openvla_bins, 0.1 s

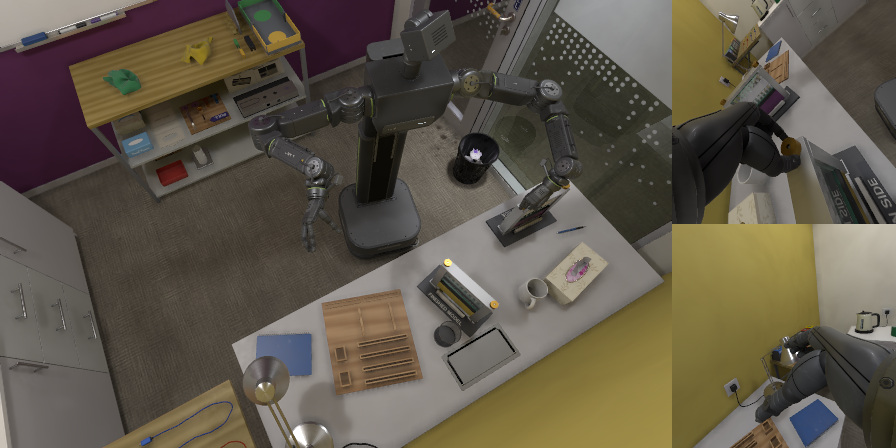R -29 44 1084, 47 87 16, -72 48 -51, 81, tips 13 -10 103, 18 89 104, 3 90 105, -11 90 102, -24 88 86. L 714 -71 1464, 2 43 90, 80 -54 24, 14, tips 14 -21 104, 12 -58 105, 6 -38 53, -8 -36 47, -18 -35 43. Base. Camera 2291, -2 -43 -90

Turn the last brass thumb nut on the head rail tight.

128 128 128 128 128 128 255 128 128 128 128 128 128 128 128 128 128 128 128 128 128 128 128 128 128 128 112 93 55 128 128 128 128 127 128 128 128 128 128 128 128 128 128 128 128 128 128
